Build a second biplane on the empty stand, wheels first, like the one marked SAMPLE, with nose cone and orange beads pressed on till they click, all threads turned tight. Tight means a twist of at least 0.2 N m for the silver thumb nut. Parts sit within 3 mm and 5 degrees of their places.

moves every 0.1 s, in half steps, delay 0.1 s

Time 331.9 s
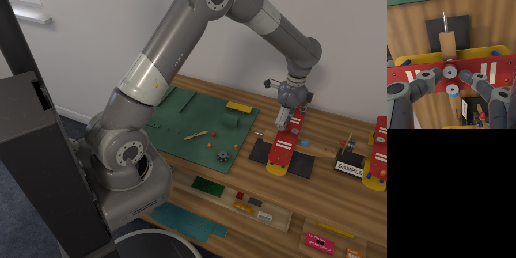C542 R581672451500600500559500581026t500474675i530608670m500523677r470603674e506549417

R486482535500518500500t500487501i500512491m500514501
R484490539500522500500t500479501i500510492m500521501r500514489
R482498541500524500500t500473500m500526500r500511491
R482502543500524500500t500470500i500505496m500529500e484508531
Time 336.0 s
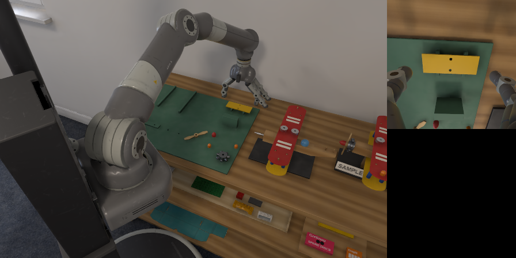C542 R552698525501600499590498456132t500421676i530622659m500577679r470625657e487588461

R502528498
R500532500
R500532500502500500500
R500528498
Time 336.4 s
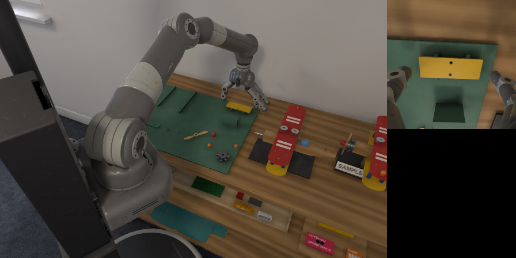C542 R552704525501600499590498457132t500421676i530622659m500577679r470625657e488592462

R500522498
R500512500
R500506500
hold
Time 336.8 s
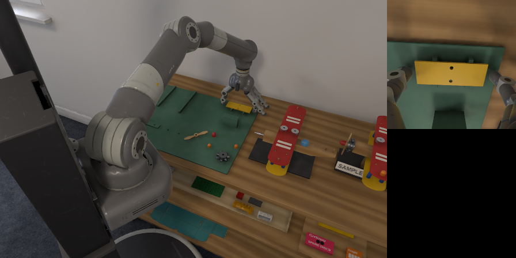C542 R552709524501600500590499457132t500421676i530622659m500577679r470625657e489594462

R500502500
Rt500505500i500502498m500497499
Rt500513500m500489499
Rt500512500
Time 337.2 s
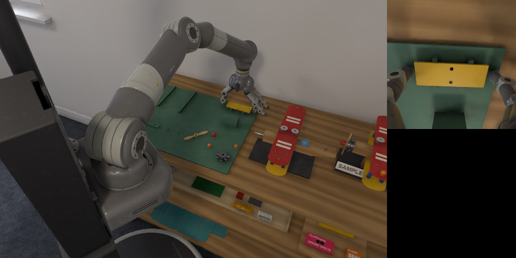C542 R552709525501600500590499456129t500423676i530622659m500575678r470625657e489594462

Rt500509500i500503497m500495500
Rt500496501m500497501
Rt500498501i500501499m500489502r500496503
Rt500503502i500497502m500482502r500493506
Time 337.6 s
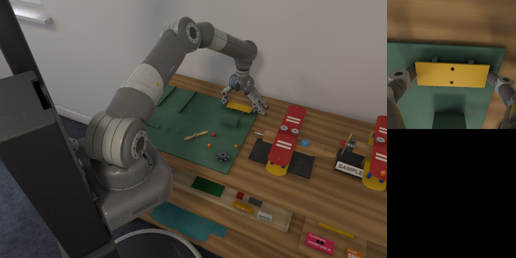C542 R552709525501600500590499456118t500430676i530621660m500570677r470625657e489594462

Rt500509501i500494505r500493506
Rt500512501i500493506m500485500r500492506
R500496500t500513501i500494504r500492506
R500492500i500495503r500492506
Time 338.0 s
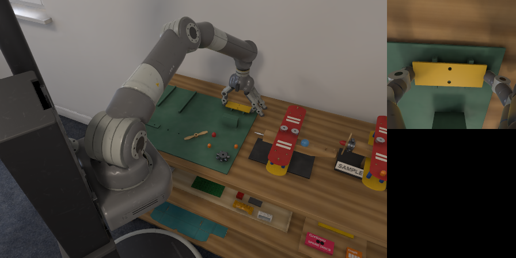C542 R552709525501600500590499456115t500427676i530614666m500565679r470618663e489594462

R500482500i500495503m500484500r500492505e492494502
R500472498i500493504r500492505
R500466500i500493504r500492505
R500464500t500510501i500493504r500492505
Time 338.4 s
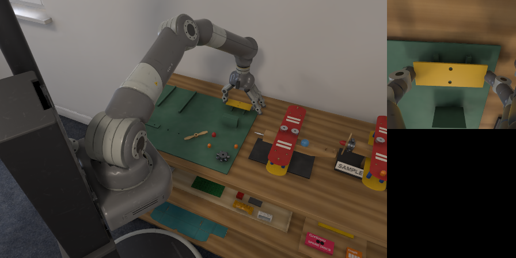C542 R552704524501600500590499456115t500428676i530606671m500566678r470607670e488592462

R500474498i500494503r500492504
R500482500
R500492500
Ri500496501r500496502
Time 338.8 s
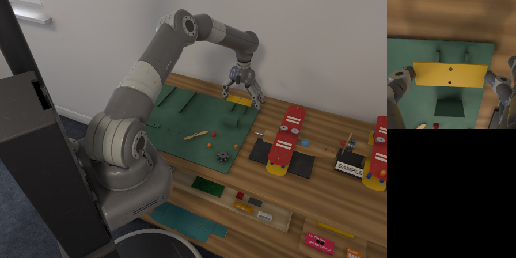C542 R551699524501600500590499456115t500428676i530600674m500566678r470598675e487589461

hold
Rt500511501i500496501r500497501
R502496498
R502486496500502500500
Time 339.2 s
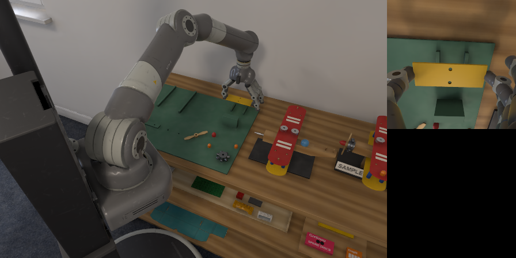C542 R552699525501600500590499456115t500428676i530595676m500566678r470595676e487589461

R506474492500504500500
R513458483500508500500
R521442471500514500500
R532434456498522500500
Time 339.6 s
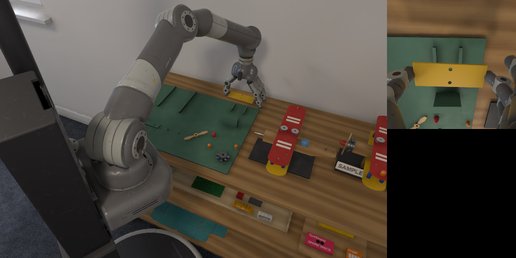C542 R554692522501600500588499452115t500428676i530594676m500566678r470594676e487585460

R541434442498528500500
R547442434500532500500
R549452430500534502500
R554460427498534502500
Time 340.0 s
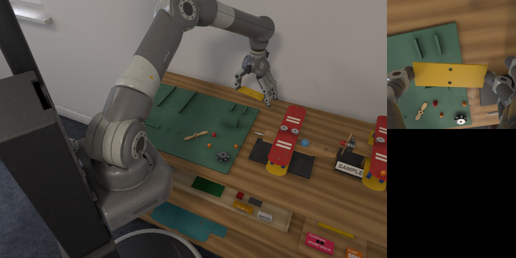C542 R563678508502600500575499433115t500428676i530594676m500566678r470594676e487574455

R556468425498536500500
R554474425498536500500
R554478427500536500500
R554482427500536500500
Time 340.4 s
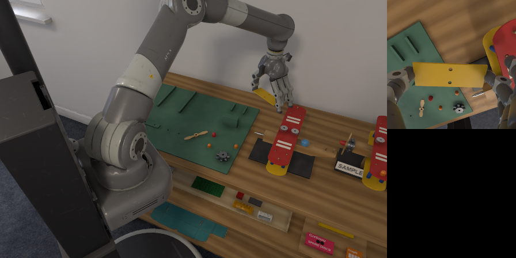C542 R575671492501600499553499415115t500428676i530594676m500566678r470594676e492569450

R554484425498536500500
R552488426498534500500e523504489
R554492427498534500500
R554494425498536500500
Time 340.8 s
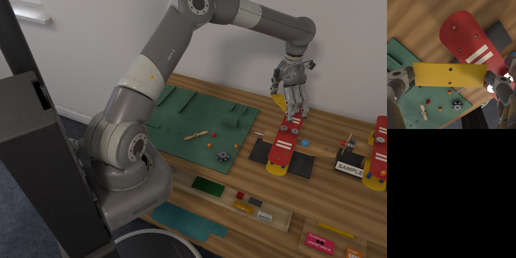C542 R586668477501600498531498405115t500428676i530594676m500566678r470594676e497568446

R556496425500536498500
R554498425500536498500
R554502427500536500500
R554506427500536500500
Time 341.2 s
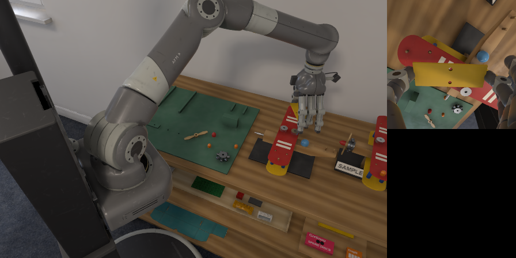C542 R598667460500600498503498400115t500428676i530594676m500566678r470594676e505570442

R554512425500536500500
R552518426500534498500
R549526430500534498500
R545532440498530500500
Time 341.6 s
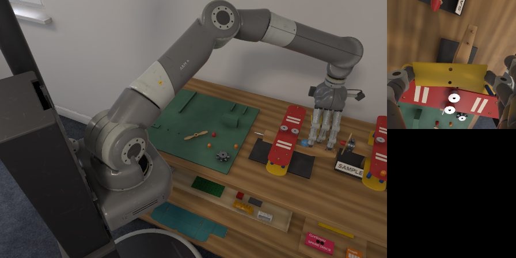C542 R611671442500600498472498404115t500428676i530594676m500566678r470594676e515575437

R536536452500522500500
R524532467500514498500
R511522481500510498500
R504510492
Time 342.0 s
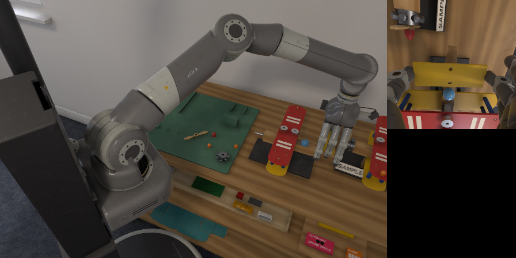C542 R617678433499600498458497409115t500428676i530594676m500566678r470594676e523582433

hold
hold
hold
hold
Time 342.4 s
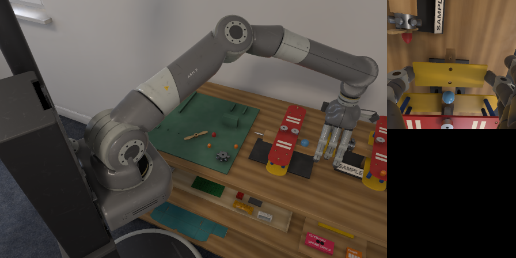C542 R618679432499600498456498410115t500428676i530594676m500566678r470594676e523583432

R504502500
R506504498
R508508496
R508512494
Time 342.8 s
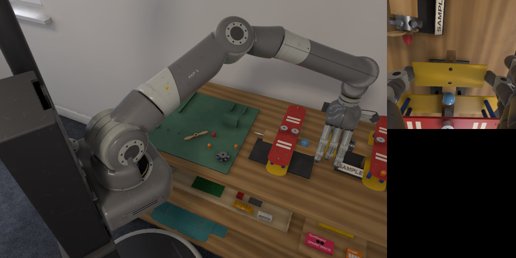C542 R619680431500600498456498410115t500428676i530594676m500566678r470594676e524584432

R506512494
R504510496
R502510500500500500500
R502510500
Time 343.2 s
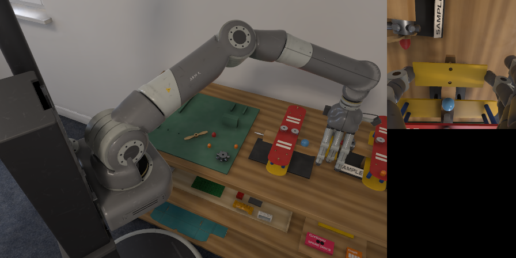C542 R620682430499600498456498410115t500428676i530594676m500566678r470594676e526586431

R500510500
R500508500
R500506500
hold
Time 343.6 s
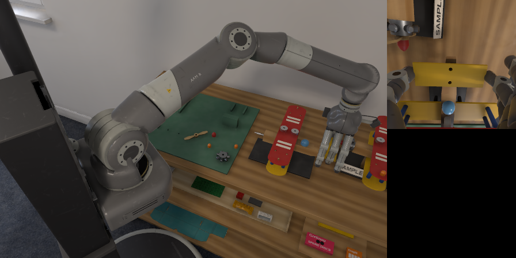C542 R620684431499600498456497410115t500428676i530594676m500566678r470594676e526587431

hold
R500504500
R500506500
R500510500
R500512500
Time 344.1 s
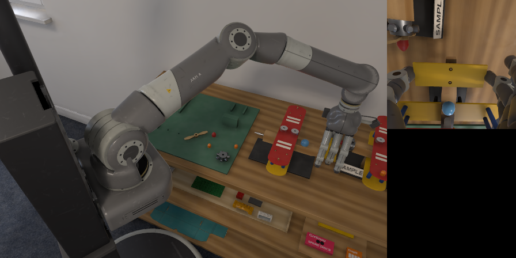C542 R620685431499600498456497410115t500428676i530594676m500566678r470594676e526587431

R500510500
R500508498
R500508500
hold
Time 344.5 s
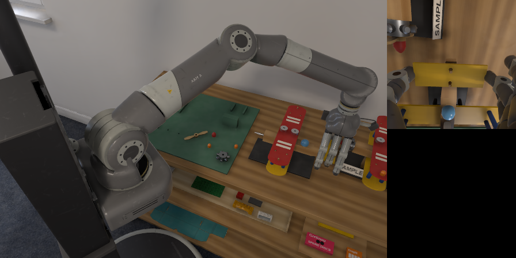C542 R620687431499600498456497410115t500428676i530594676m500566678r470594676e527589432

R500502500
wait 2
Rt500505501m500492501
Rt500499500m500500501
Rt500498500m500501500
Rt500497500m500502500
Rt500497501m500503500
Rt500497501i500502499m500504500r500502499
Rt500498500i500510495m500507500r500510495
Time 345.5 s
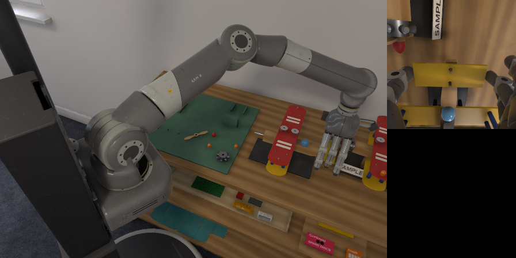C542 R620688431499600497456497410121t500425676i530594676m500568678r470594676e527589432

Ri500516492m500506500r500517491
R500498500i500522488r500517491
R500494500i500516490r500516490
R498482500t500499500i500514490r500514490
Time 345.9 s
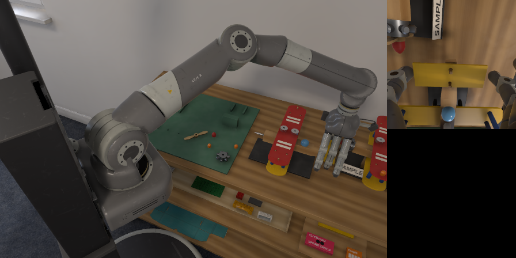C542 R620688431499600497456497410129t500423676i530609669m500575678r470609669e527589432

R494468502i500506495r500511491
R482454507500496500500i500508493
R465446510498490502500i500505496r500504497e465460518
R447444515498486502500t500506500i500504496m500493500
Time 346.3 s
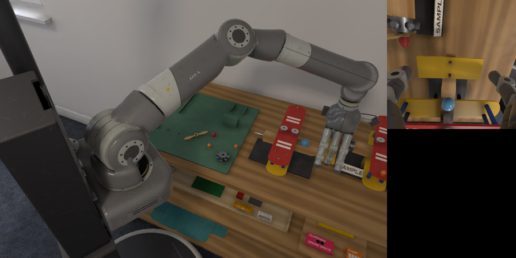C542 R619683431500600498457498410130t500422676i530620661m500575678r470622660e524584432

R429450523498482500500t500512500i500503497m500489500
R415462524498478500500m500489500
R405474527498474502500m500489500
R400484529498474502500t500505500m500489500
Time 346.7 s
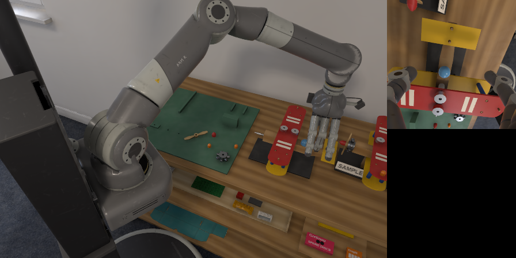C542 R604670436500600497470497405112t500431676i530624657m500566678r470625657e510570438

R398490529498474502500t500504500m500489500
R398494529498474504500t500506500m500489500
R398498529498472504500t500508500m500488500
R400500529498472502500t500509500m500488500
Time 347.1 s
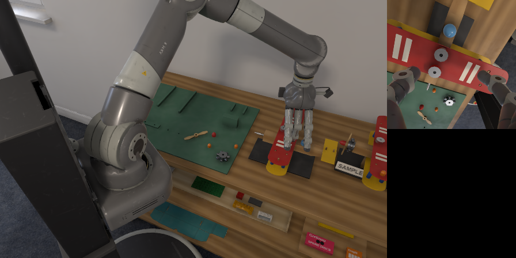C542 R584668442501600497488497401098t500435676i530625657m500556678r470624657e492556440

R398502529498474500500t500509500m500488500
R398504529498474502500t500509500m500488500
R400506529498474502500t500508500m500488500
R400506529498474502500t500510500m500487500
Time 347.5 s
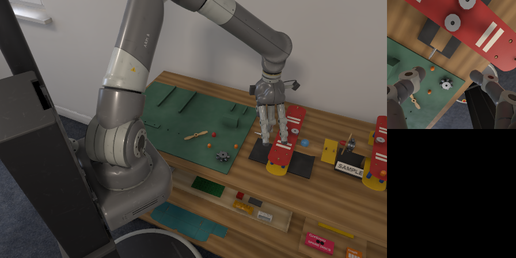C542 R559668449502600496512496401072t500445676i530625657m500540678r470624657e475547438

R398506529498474502500t500511500m500487500
R400508529498474502500t500511500m500487500
R400510529498474500500t500512499m500494499
R400510529498474500500t500513499m500495499
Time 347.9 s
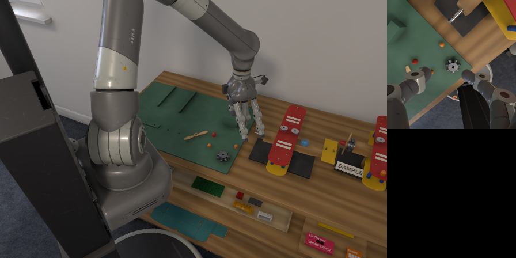C542 R539670455502600495529495405050t500454676i530625657m500527679r470624657e461540433

R400510529498474502500t500513500m500498500
R400512529498474502500t500512500
R400512529500474500500t500511500
R398512529500474500500t500502499i500499501m500495498r500499501e451492484
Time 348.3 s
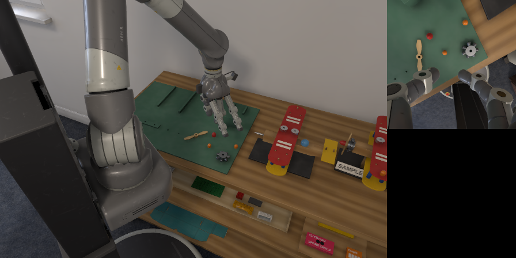C542 R514672462504600494550493414029t500469676i530625657m500521678r470624657e450536428

R401512527500474500500t500503500i500500501m500499500r500500499e453496486
R400514529498474500500t500502499m500497499r500499500
R402514529498474502500t500506499i500496504m500493498r500497503
R402514529500474502500t500501500i500499500m500501500r500501499
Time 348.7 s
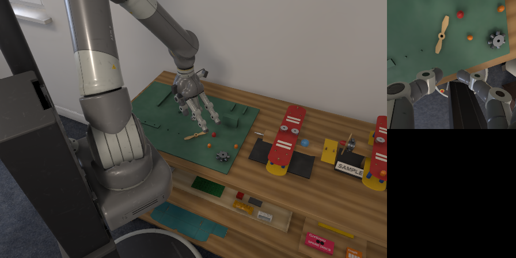C542 R494675468505600495565492424022t500474676i530625657m500519678r470623658e439535424

R401516527500474500500t500503499i500499500m500496499r500499501
R401516527500472500500t500501501i500503497m500505502r500501499
R400516529500474500500m500504501
R400514529500474500500t500500501r500503497
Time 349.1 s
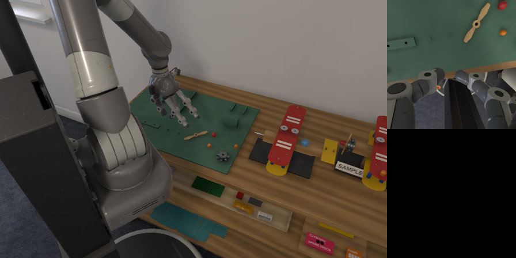C542 R469679475507600495581491442016t500477675i530623658m500516677r470620662e430536423

R401516527500474500500r500505496
R401516527500474502500
R402516529500474502500
R402518529500474500500e476516507
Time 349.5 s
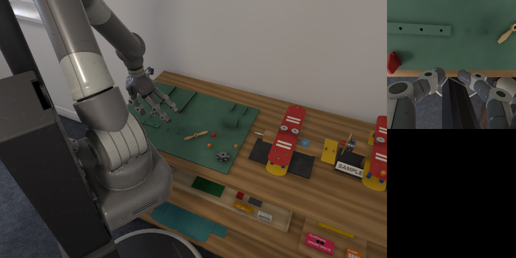C542 R450682481509600496590490457020t500477676i530625656m500520678r470621660e420539422

R401518527500474500500r500502498e485514511
R409516526502476500500e485514511
R419514524502478502500
R437512519500482502500
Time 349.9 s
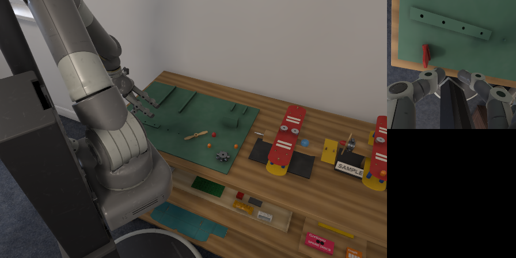C542 R425686488510599498597490478020t500477676i530625656m500521678r470623658e415543425

R459508512500488500500e498510510
R478504505e510500508
R492500502e508498504
Re504498500
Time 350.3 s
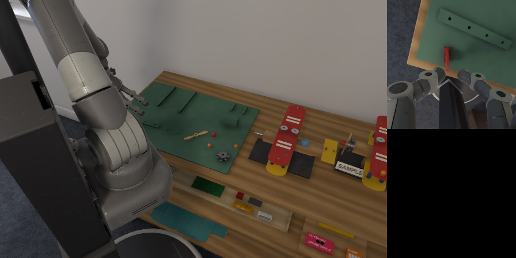C542 R415688491510599498599490488020t500477676i530625656m500521678r470623659e413546427

hold
hold
R502506500
R500512500
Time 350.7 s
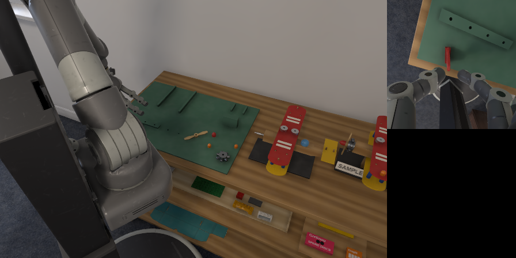C542 R415688491510599499599490487020t500477676i530625656m500521678r470623659e414545427

R500522500
R500530500
R500536500
R500540500
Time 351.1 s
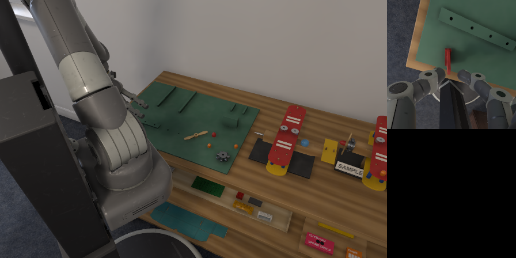C542 R415693491510599498599490487020t500477676i530625656m500521678r470623659e412548429

R500540500
R502538500
R500532500
R500524500
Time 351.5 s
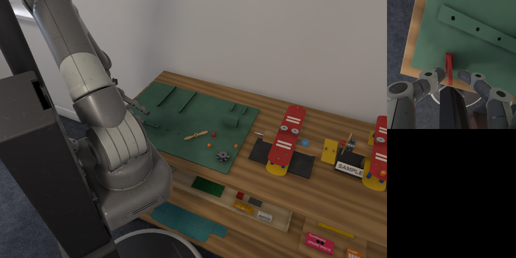C542 R415702492510599498599490487020t500477676i530625656m500521678r470623659e411553434

R500514500
R500508500
hold
hold
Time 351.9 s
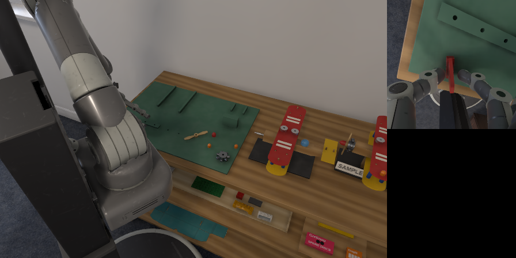C542 R415706492510599499599490487020t500477676i530625656m500521678r470623659e410556436

Rt500504500m500496500r500502498
Rt500505500m500495500
Rt500505500
Rt500505500m500495500
Rt500505500m500495500
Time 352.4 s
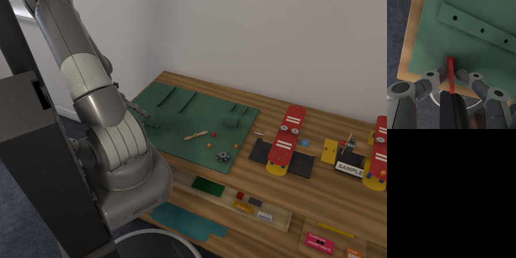C542 R415706492510600499599490487014t500480676i530625656m500517678r470622659e410556436

Rt500505500m500495500
Rt500505500m500495500
Rt500502500m500498500
Rt500504498i500498502m500494497r500502498
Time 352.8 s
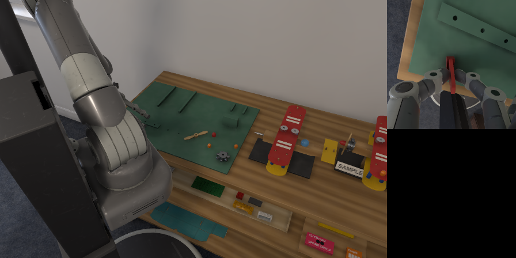C542 R415706492510600499599490487004t500485676i530625656m500513678r470622659e410556436

Rt500508496i500493506m500487494r500498502
Rt500511494m500482491r500494505
R500496500i500492506m500484492r500492507
R500492500i500492506m500483493r500491506
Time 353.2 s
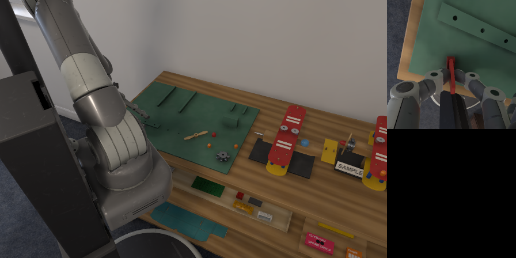C542 R415706492510600499599490487001t500487675i530620661m500511678r470619662e410556436

R500482498t500510496i500492506r500493505
R500472498i500492505r500493504
R500468500i500492505r500492505
R500468500i500492505
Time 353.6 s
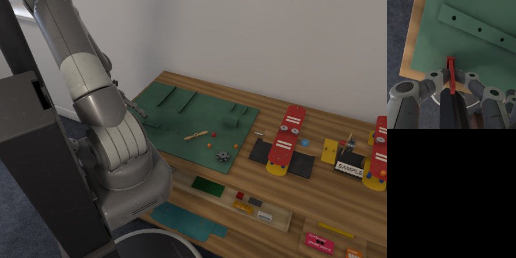C542 R415702492510600499599490487000t500487675i530611667m500510678r470610669e411553434

R500474498i500492505r500493504
R500480500i500492505
Ri500492504r500496502
hold
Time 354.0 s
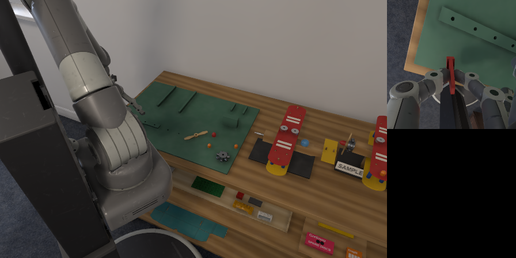C542 R415696492510600499599490487000t500487675i530602673m500510678r470601674e412550431

Rr500497501
Ri500497501r500497501
R502498500
R508490496500498500500r500497501
R520482493500496500500
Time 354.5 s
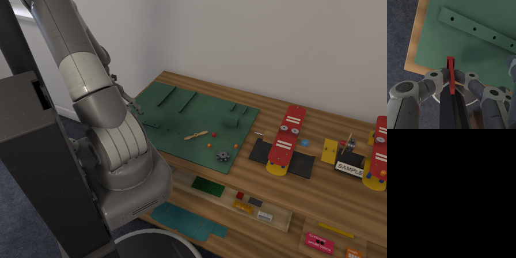C542 R415696492510600499599490487000t500487675i530595676m500510678r470597675e412550431

R539472490500494500500
R555464485500492500500
R571460477500488500500
R585460474500484500500
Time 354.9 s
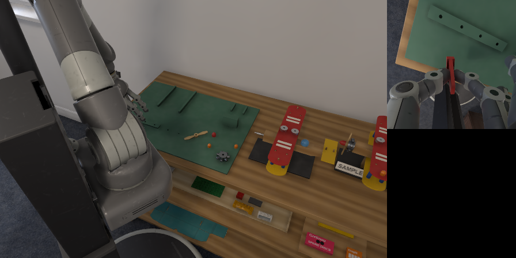C542 R421691490510600499599490491000t500487675i530595676m500510678r470595676e418544428

R593464472500484500500
R596470471498484500500
R598474471498484498500
R597476473500484498500
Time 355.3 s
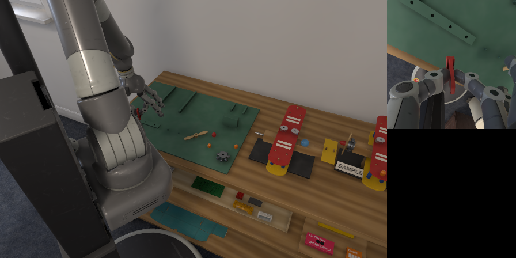C542 R443682483509600501599491504000t500487675i530595676m500510678r470595676e431535422

R598478471500484498500
R598480471498484498500
R598482471498484500500
R600482471500484500500
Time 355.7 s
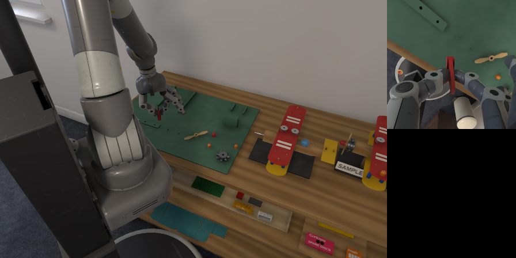C542 R465677477510599502598490517000t500487675i530595676m500510678r470595676e443530416

R600482471500484498500
R598482471500482498500
R598484471500482498500
R600486471498484498500
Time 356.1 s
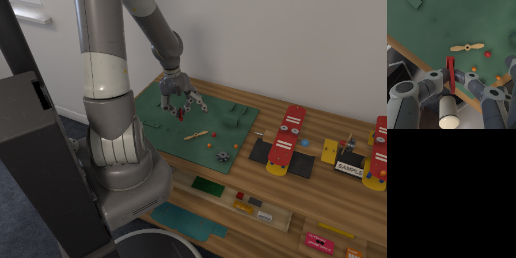C542 R487673470510599504595490530000t500487675i530595676m500510678r470595676e453528411

R600486471498484498500
R600486471500484500500
R602488471500484500500
R602488471500484498500
